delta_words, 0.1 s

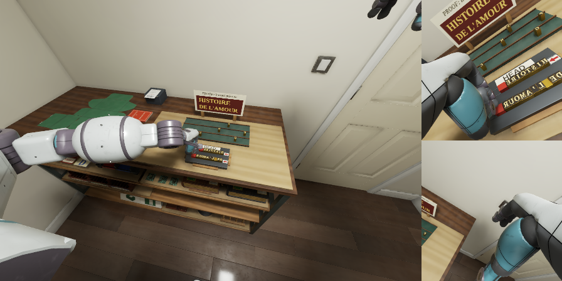R 396 46 407, 0 100 0, 20 0 98, 119, tips 21 -14 152, 30 130 154, 6 130 155. L -87 561 448, 1 100 0, -20 0 -98, 0, tips 29 -55 100, 26 -60 154, 8 -55 93. Base. Head 12 47. Camera 628, 0 74 68, 100 0 0

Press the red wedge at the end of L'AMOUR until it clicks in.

R down 1 L down 6t500500500i500501500m500500500 B500500500
